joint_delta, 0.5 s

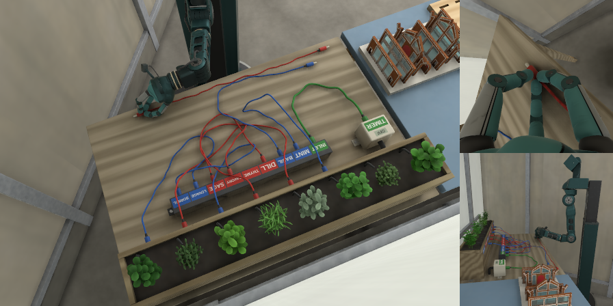R joints -5 -14 118 -81 -71 -106, 388 -175 20, 31 -65 -69, -30 62 -72, 7, tips 0 -15 153, 9 5 152, -9 5 152. Torso joints 586. Base. Camera 938 197 1057, -36 -6 -93, -6 100 -4

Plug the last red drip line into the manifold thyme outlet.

R476508586520461407493t500500500i488493493m513493493 B500500500
